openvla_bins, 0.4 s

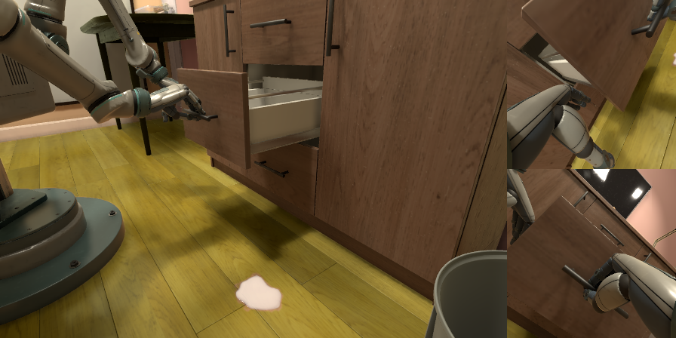R -150 -140 746, 59 48 64, 55 -83 11, 0, tips 17 44 121, 22 53 121, 6 48 122, -13 51 120, -28 56 107. L -237 -173 954, 2 92 38, -99 6 -10, 93, tips 15 10 122, 21 -103 119, 4 -105 123, -13 -106 119, -28 -102 98. Camera 533, -3 -92 -38

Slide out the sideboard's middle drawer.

122 130 124 128 128 128 0 128 128 128 128 128 128 128 128 128 128 128 128 128 132 129 128 128 128 128 128 128 255 128 128 128 128 128 128 128 128 128 128 128 128 128 128 128
